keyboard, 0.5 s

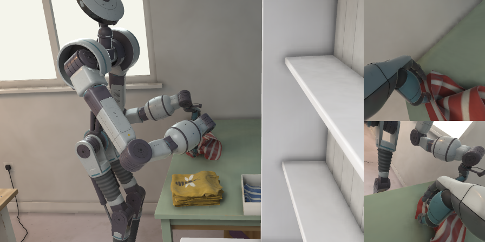R -7 880 1865, -4 99 13, -44 -13 89, 40, tips 21 28 153, 30 88 155, 6 88 155. L 27 885 2254, -2 100 1, -36 0 -93, 41, tips 21 -28 154, 30 -90 154, 5 -89 154. Base. Camera 1685, -2 35 94, 100 7 0

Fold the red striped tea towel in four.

R> a4 f4 s2 k6 q8 l3 x1 thumb 0 0 1 L> w1 k1
